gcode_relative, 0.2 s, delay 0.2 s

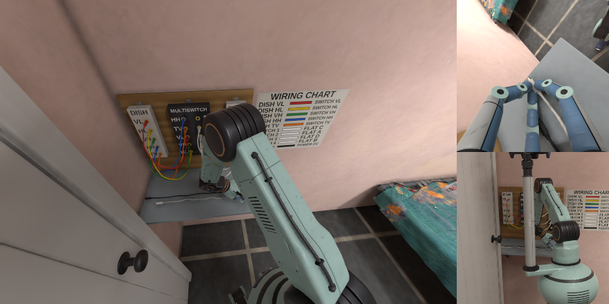R 387 -81 859, -13 -69 -71, 12 70 -70, 7, tips 0 -10 147, 11 5 148, -11 5 148. Base. Head -25 43. Camera 47 175 1544, 66 -31 -69, -42 -91 0

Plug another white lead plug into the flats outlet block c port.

G91 G1 X0.0 Y0.0 Z0.0 A0.0 B0.0 C0.0 S0.0
M100 (thumb) 0.0 4.5 -4.4
M100 (index) -12.5 -8.0 -6.3
M100 (middle) 13.0 -7.0 -6.3
